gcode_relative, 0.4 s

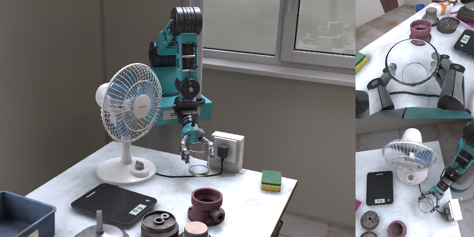R 85 573 101, 11 87 -48, 99 -12 0, 69, tips 0 -45 122, 19 39 123, 0 39 123, -19 38 123. Camera 638 1860 738, -33 -88 -34, -94 34 2

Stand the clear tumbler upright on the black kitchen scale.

G91 G1 X-0.2 Y0.8 Z2.6 A0.0 B0.0 C0.0 S54.3
